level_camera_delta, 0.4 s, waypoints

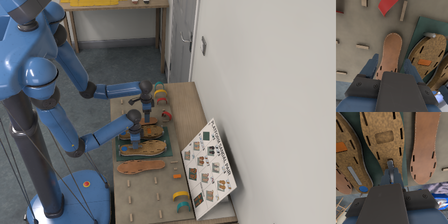R -123 1452 1200, 0 100 0, 15 0 -99, 13. L -74 1453 1429, 0 100 0, 16 0 -99, 74. Base. Camera 1526, 3 70 71, 100 -4 0

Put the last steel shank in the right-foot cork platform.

R500502500500500500488 L499506503500494500500 B500500500
